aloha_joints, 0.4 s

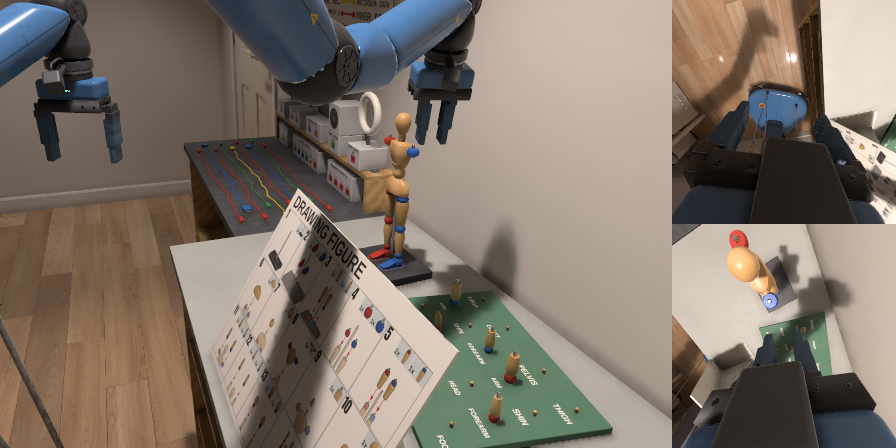R joints 39 40 69 8 -101 -46, 568 -573 1098, 19 2 -98, 15 -99 0, 27. L joints -25 23 93 0 -115 25, 512 13 1061, 0 0 -100, 0 -100 0, 94. Torso joints 840. Base. Camera -329 -408 1325, 91 0 -41, 1 -100 3
[-0.438, 0.394, 1.614, 0.001, -2.008, 0.438, 1.00, 0.683, 0.700, 1.196, 0.142, -1.760, -0.795, 0.29, 0.840, 0.000, 0.000, 0.000]

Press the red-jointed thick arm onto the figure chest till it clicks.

[-0.438, 0.393, 1.616, 0.000, -2.008, 0.439, 1.00, 0.814, 0.550, 1.274, 0.167, -1.694, -0.881, 0.15, 0.840, 0.000, 0.000, 0.000]
